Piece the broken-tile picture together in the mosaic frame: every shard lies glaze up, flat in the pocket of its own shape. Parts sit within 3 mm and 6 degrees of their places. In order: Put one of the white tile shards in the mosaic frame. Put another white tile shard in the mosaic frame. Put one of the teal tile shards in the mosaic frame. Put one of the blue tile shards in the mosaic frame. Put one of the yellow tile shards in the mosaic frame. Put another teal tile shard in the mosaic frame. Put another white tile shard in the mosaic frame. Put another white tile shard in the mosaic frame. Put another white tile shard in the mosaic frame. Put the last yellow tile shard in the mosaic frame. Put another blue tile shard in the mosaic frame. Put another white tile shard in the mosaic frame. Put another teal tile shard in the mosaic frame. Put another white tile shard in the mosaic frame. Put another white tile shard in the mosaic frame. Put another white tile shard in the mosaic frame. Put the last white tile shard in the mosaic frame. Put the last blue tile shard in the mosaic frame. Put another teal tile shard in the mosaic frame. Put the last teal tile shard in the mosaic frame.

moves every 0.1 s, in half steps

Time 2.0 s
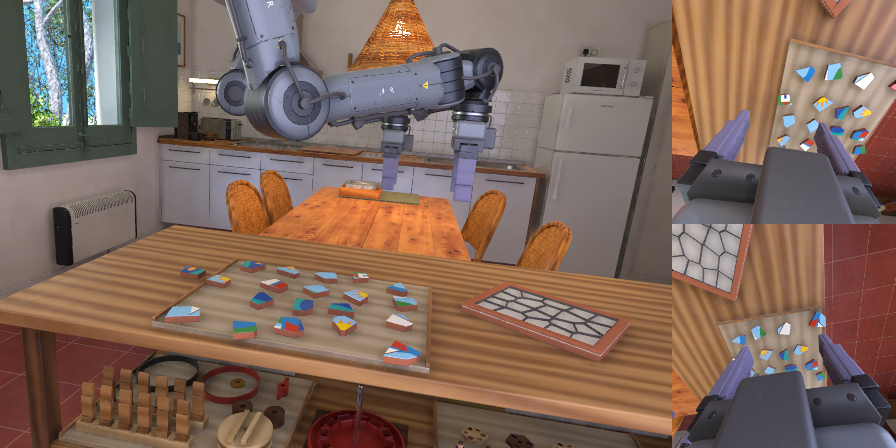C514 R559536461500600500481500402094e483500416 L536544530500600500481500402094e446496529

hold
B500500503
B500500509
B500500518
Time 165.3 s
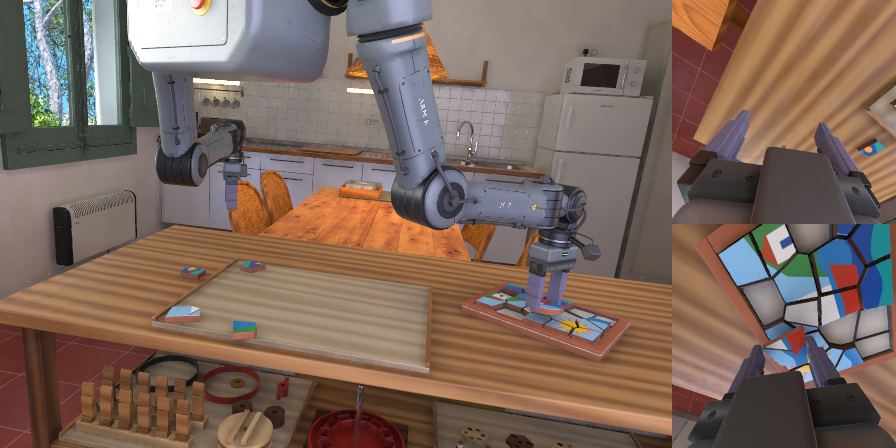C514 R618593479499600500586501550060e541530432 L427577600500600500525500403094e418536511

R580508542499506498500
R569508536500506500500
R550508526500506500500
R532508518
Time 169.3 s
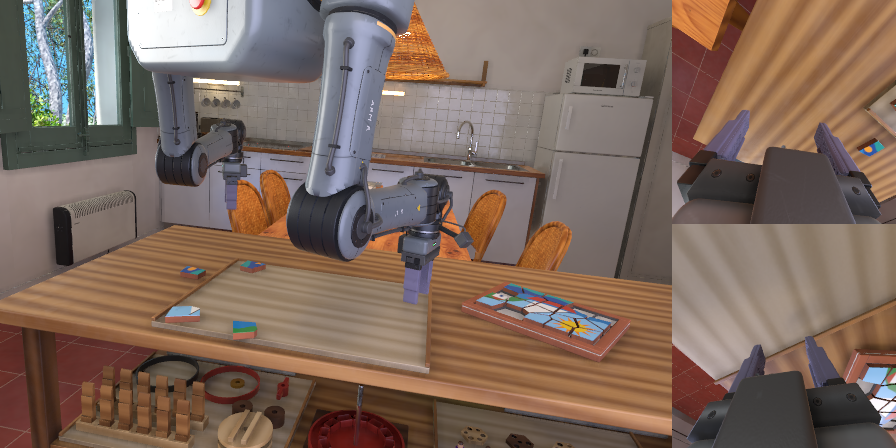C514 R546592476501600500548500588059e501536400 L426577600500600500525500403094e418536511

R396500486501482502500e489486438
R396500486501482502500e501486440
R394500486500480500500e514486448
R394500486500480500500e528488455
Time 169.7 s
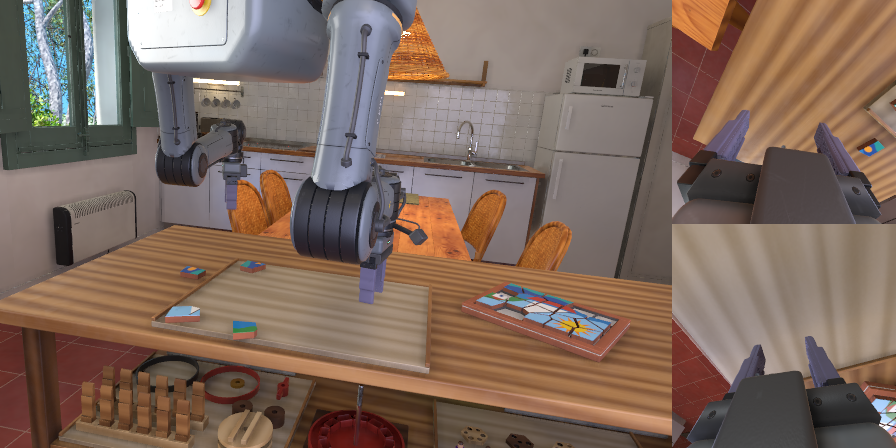C514 R522592473501600500535500594059e502533386 L426577600500600500525500403094e418536511

R395500488501482502500e540490465
R395500488501482502500e547492478
R395500488500480500500
R395500488500480500500
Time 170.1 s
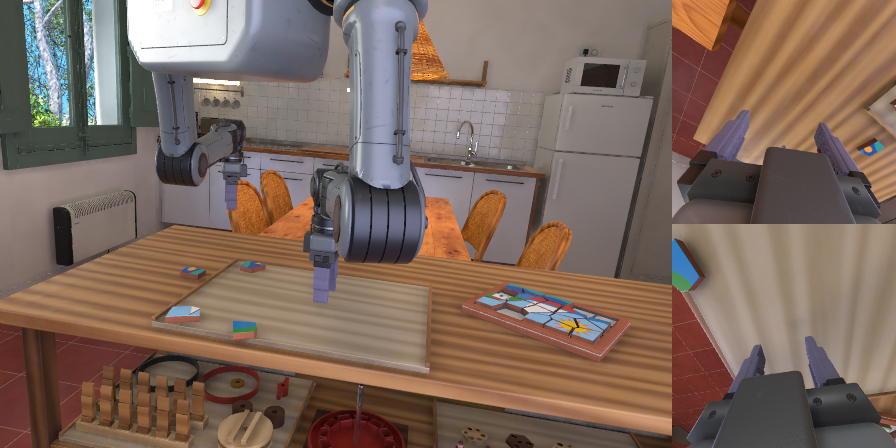C514 R498592470501600500520500598059e514532381 L427577600500600500525500403094e418536511

R395502488499482503500
R394502486499482503500
R393500487500480500500
R397500488500480500500
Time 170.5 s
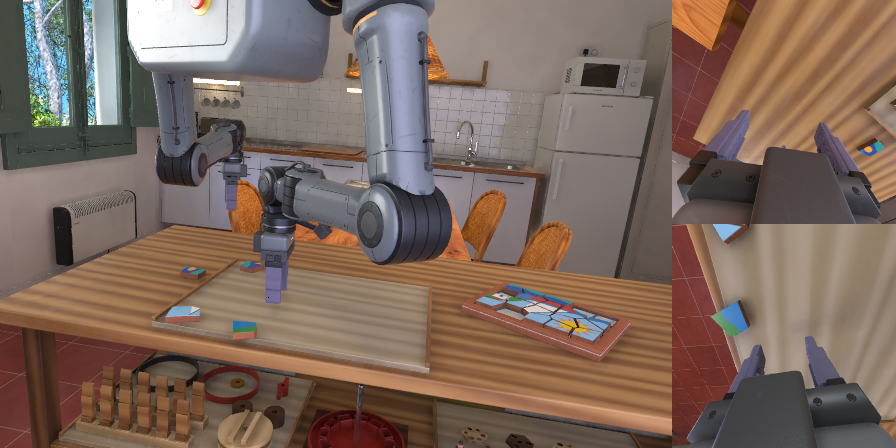C514 R475592466501600500506500600059e522533389 L427577600500600500525500403094e418536511

R398500489501480502500
R393502489501480502500
R393504487500482500500
R395504488500482500500
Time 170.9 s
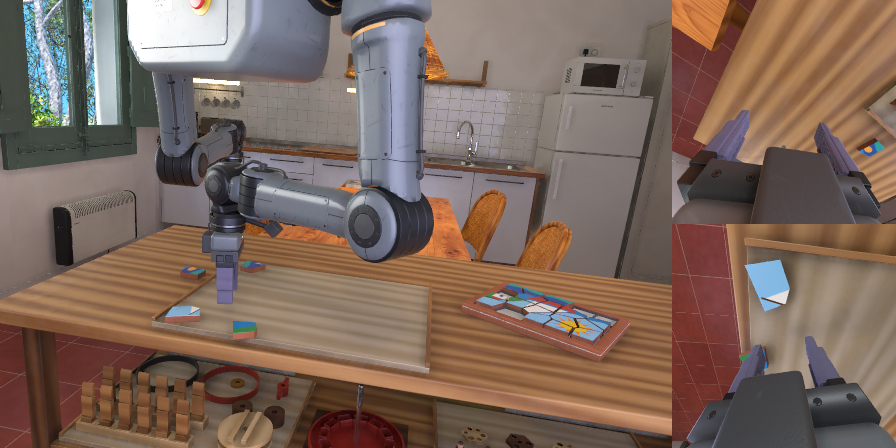C514 R451593463501600500491500600059e520537402 L427577600500600500525500403094e418536511

R407506490498480501500
R419508490498480501500
R441508492501484502500
R463508497501488502500
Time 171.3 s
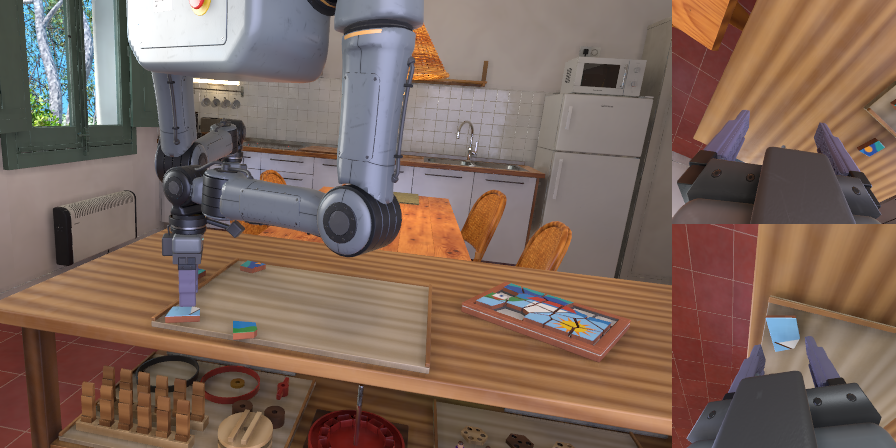C514 R436594461500600500479500598059e511538411 L426577600500600500525500403094e418536511

R484506497
R495502498
hold
hold
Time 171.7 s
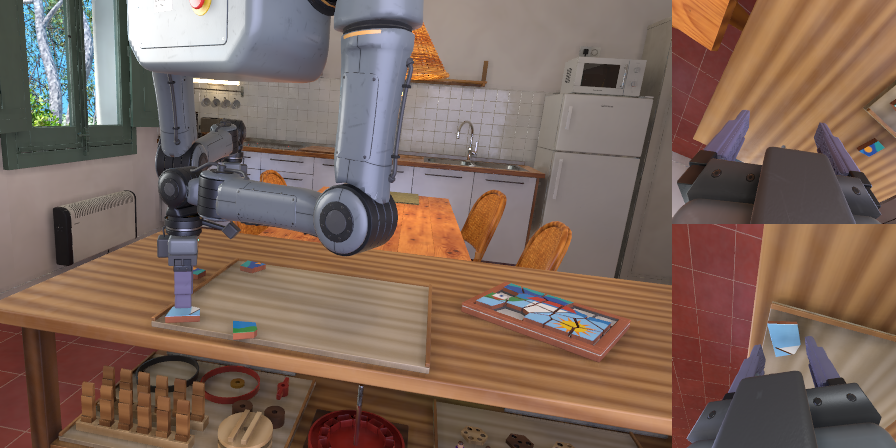C514 R434595461500600500476500597059e509538412 L427577600500600500525500403094e418536511

R501512504
R500524506500502500500
R501526504
R501522502
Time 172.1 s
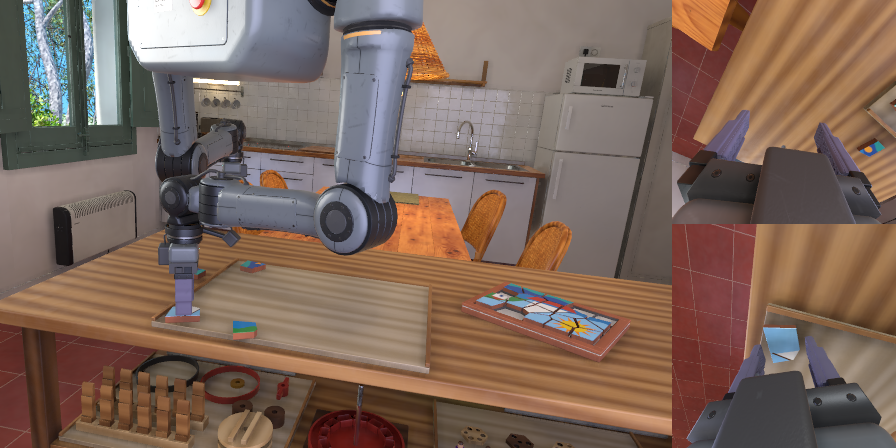C514 R434599462500600500477500597059e509538413 L427577600500600500525500403094e418536511

R500516500
R498510501
hold
hold
R502500499500500500482
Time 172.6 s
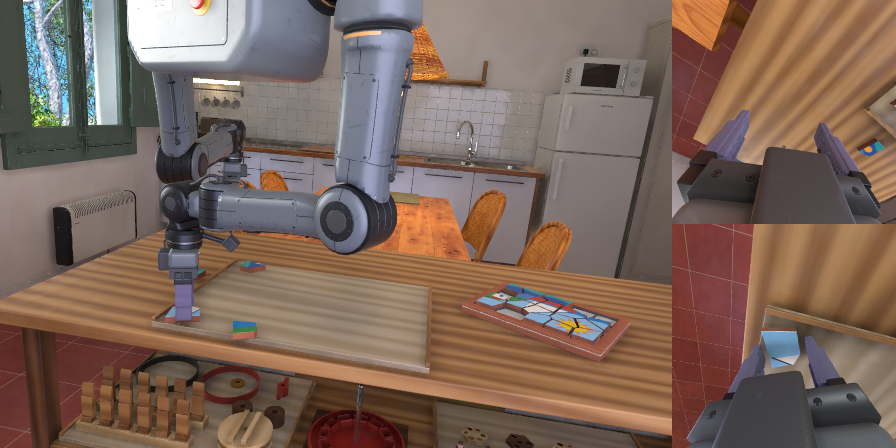C514 R434602462500600500477500597059e509538413 L427577600500600500525500403094e418536511

hold
hold
hold
hold
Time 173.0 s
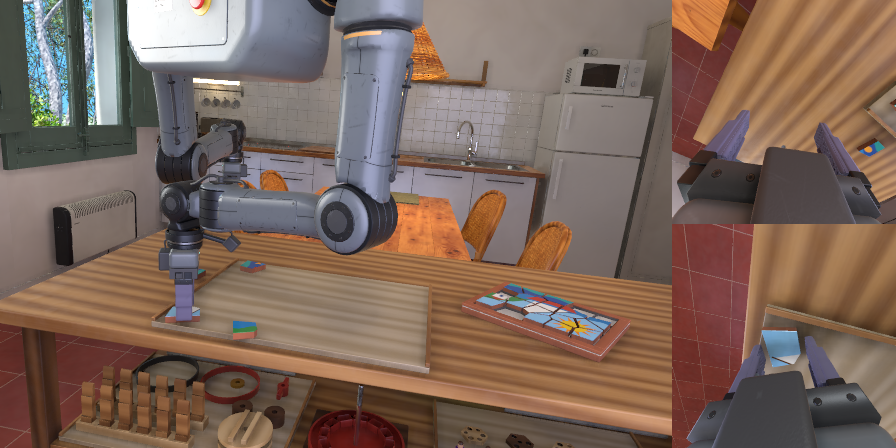C514 R434602462500600500477500597058e510538413 L427577600500600500525500403094e418536511

hold
R500498500
R500488500
R502476499500500500496
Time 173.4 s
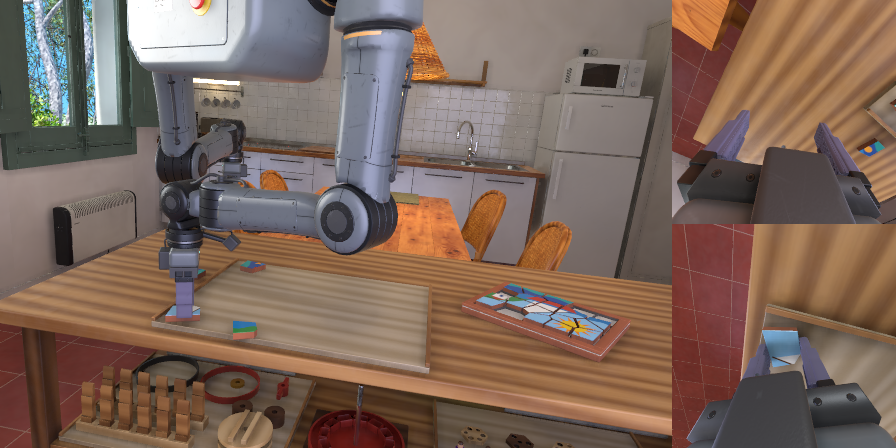C514 R434601462500600500477500597044e510538413 L427577600500600500525500403094e418536511

R511468502500504500500
R525468503500508500500
R548474508500512500500
R570480510500516500500
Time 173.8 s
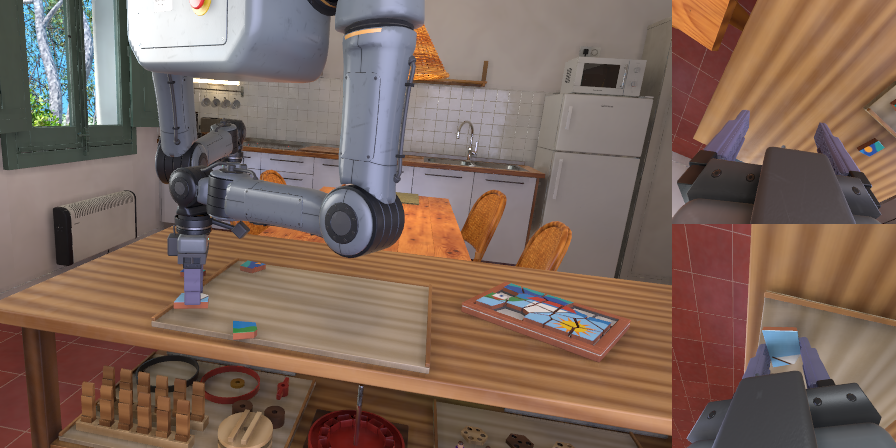C514 R440594463500600500483500599044e512538409 L426577600500600500525500403094e418536511

R590488513500518500500
R604492514500516500500
R609496517499516498500
R609500517499518498500
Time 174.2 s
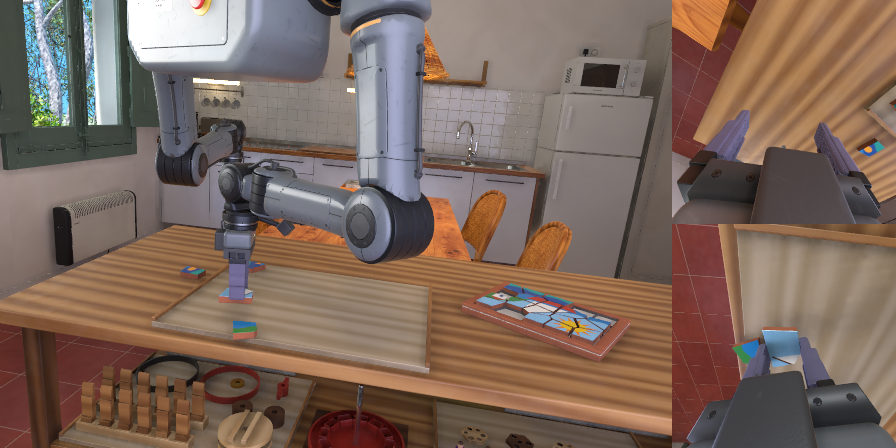C514 R459592466499600500494500600044e519536397 L427577600500600500525500403094e418536511

R609500517502518499500
R609500517502516499500
R610500518500516500500
R608500519499518498500
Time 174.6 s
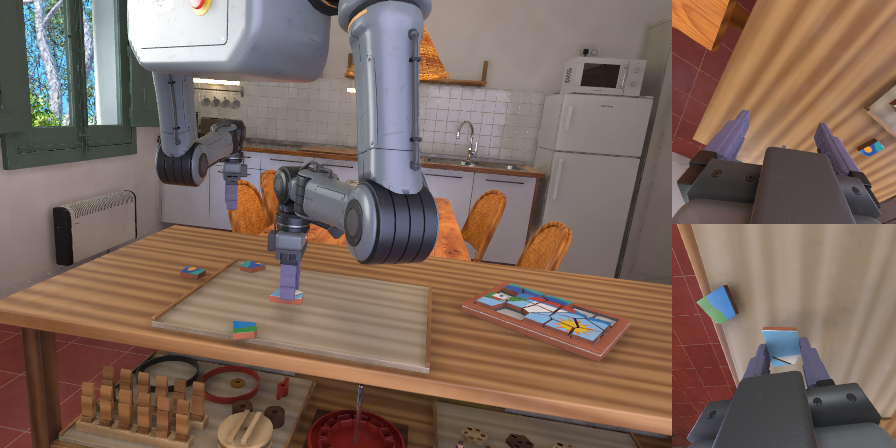C514 R487592470499600500509500600044e516533385 L427577600500600500525500403094e418536511

R607500517499518498500
R610500518502516499500
R610500518502516499500
R608500519499518498500
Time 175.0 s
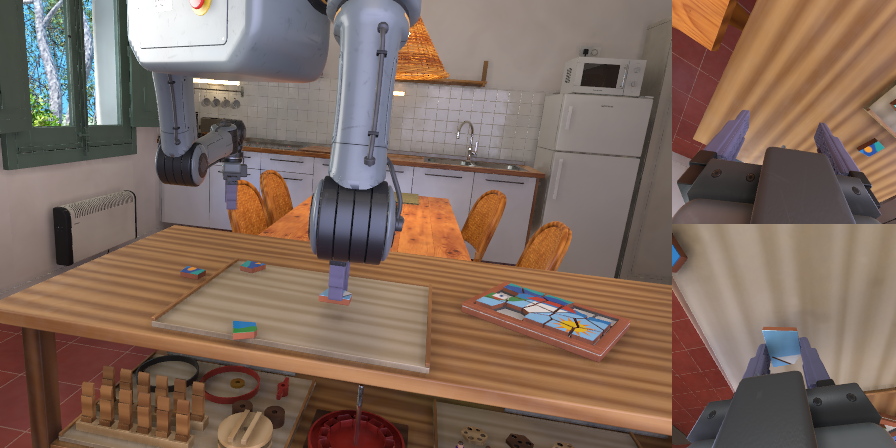C514 R511592473499600500522500598044e505533383 L427577600500600500525500403094e418536511

R608500519499518498500
R608500519500518500500
R610500518500516500500
R608500521500516500500
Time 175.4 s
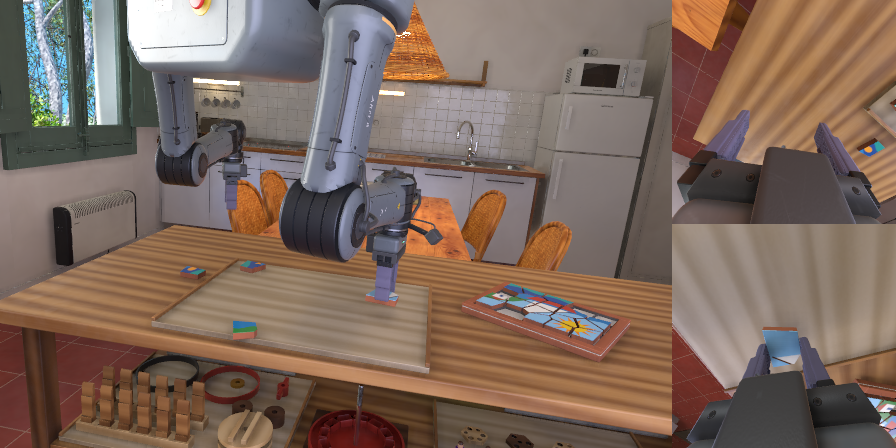C514 R535592477499600500535500594044e499535395 L426577600500600500525500403094e418536511

R608498521499518498500
R608498521499518498500
R610500518502516499500
R610500518502516499500
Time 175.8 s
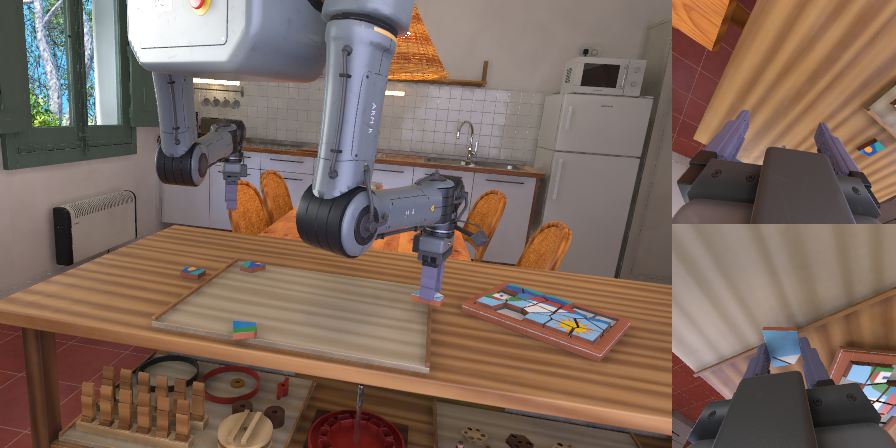C514 R559592481499600500547500588044e504538410 L427577600500600500525500403094e418536511

R610500518499518498500
R610500518499518498500
R609502517500516500500
R606504515500516500500
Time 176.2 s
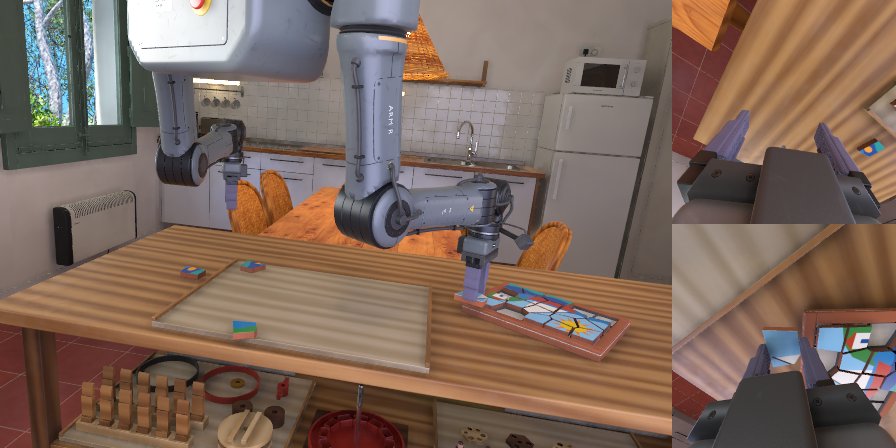C514 R584593485499600500558501581044e519537423 L427577600500600500525500403094e418536511

R597506515501518497500
R584508513501516497500
R559510510500514500500
R539508507500512500500
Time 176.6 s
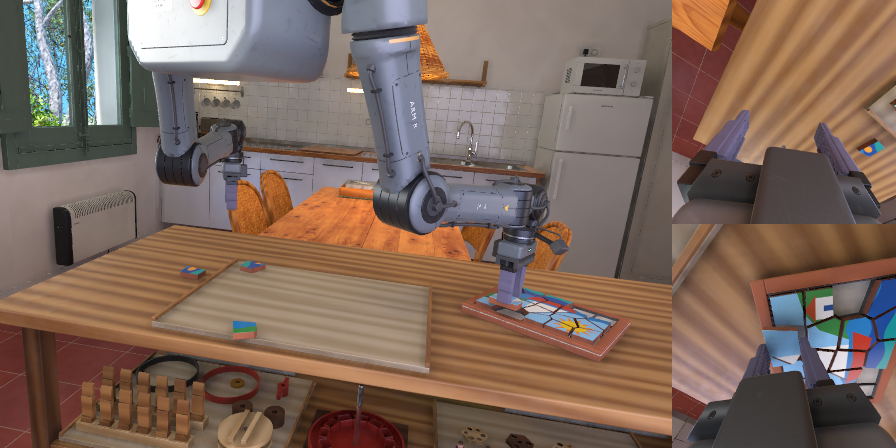C514 R602595488499600500568500574044e533533431 L427577600500600500525500403094e418536511

R518504502
R504500500
hold
hold
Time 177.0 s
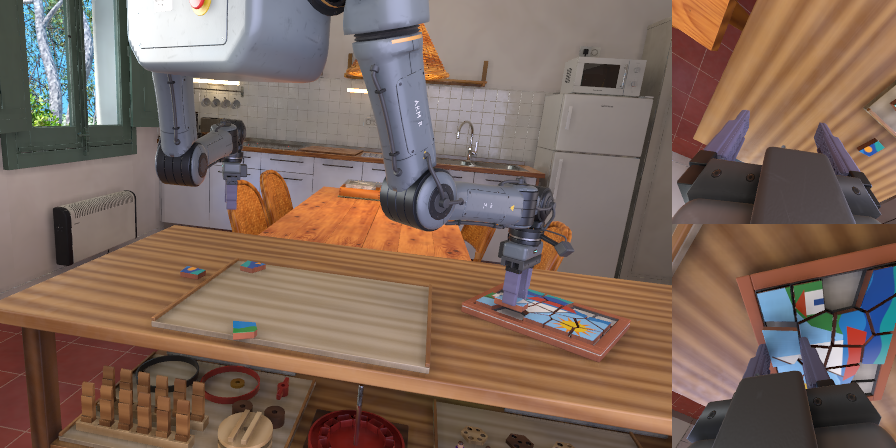C514 R605595488500600500569500572044e535532432 L427577600500600500525500403094e418536511

R500508500
R501516502
R501518502
R500514500
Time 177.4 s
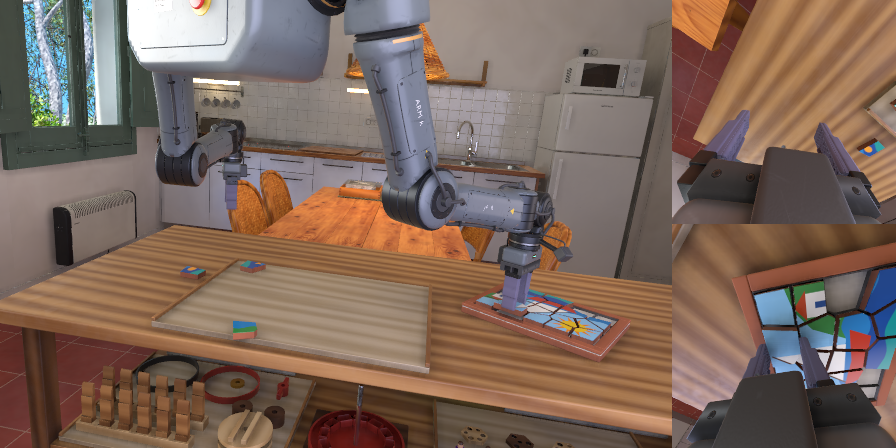C514 R605598489500600500569500572044e535532432 L427577600500600500525500403094e418536511

R500510500
R498508501500500500510
R500504500500500500506
hold
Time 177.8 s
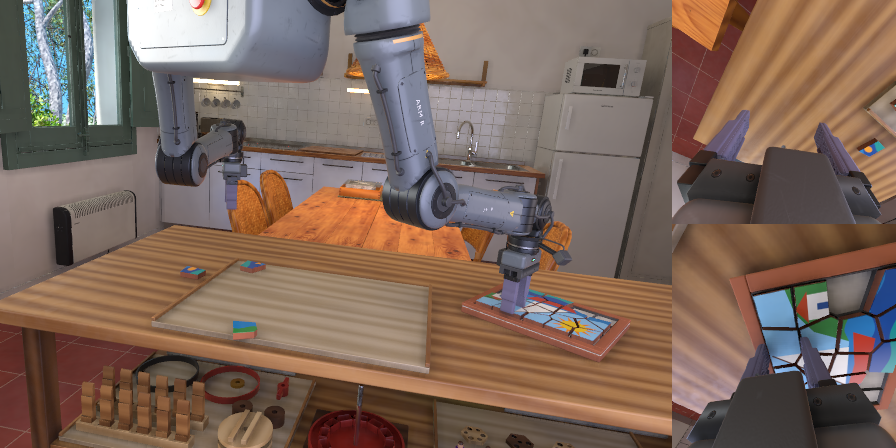C514 R605600489500600500569500572053e535532432 L427577600500600500525500403094e418536511

hold
R500498500
R500490500
R497482499500500500507
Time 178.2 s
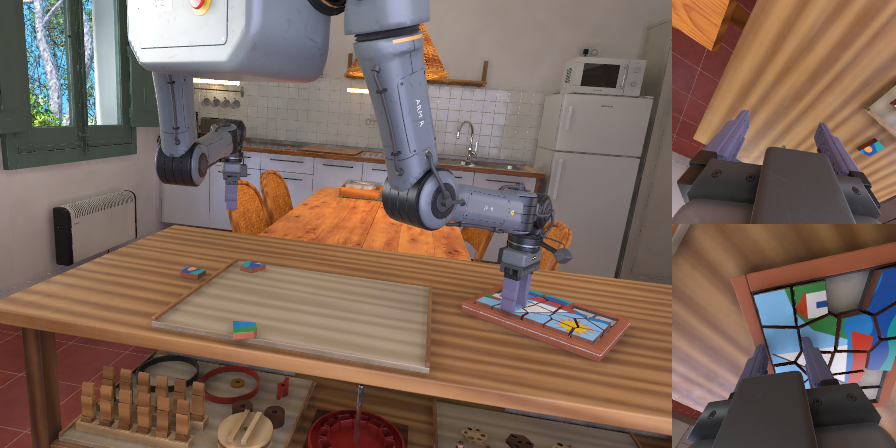C514 R605598489500600500569500572050e535532432 L427577600500600500525500403094e418536511

R489476498500502500500
R474476495500506500500
R453480488500508500500
R433484480500510500500
